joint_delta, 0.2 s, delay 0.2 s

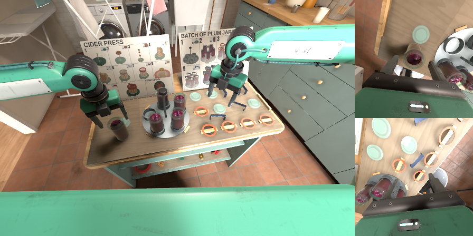R joints 112 44 -108 116 -77 81 -73, 508 -182 163, 0 1 -100, -63 -77 0, 80. L joints 102 59 -100 130 95 -87 96, 432 239 129, -1 0 -100, 43 -90 0, 84. Torso joints 557. Camera 129 -1 540, 60 -1 -80, -2 -100 0

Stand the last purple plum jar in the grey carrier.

L482501492501478513502500
